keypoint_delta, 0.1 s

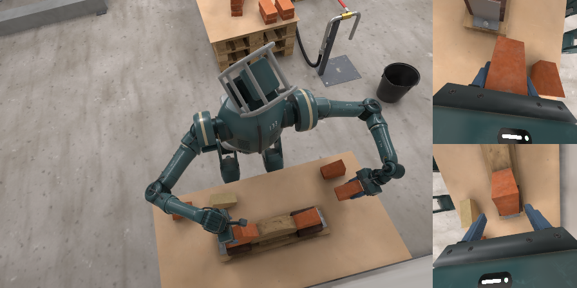R -64 1090 225, 25 97 5, 23 0 -97, 83. L 469 1221 412, -55 83 -9, -17 0 99, 54. Base. Camera 1338, -10 86 49, 99 12 0

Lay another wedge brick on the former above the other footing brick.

R443496507515494505515495505 L477451481513507491511507511 B500500500
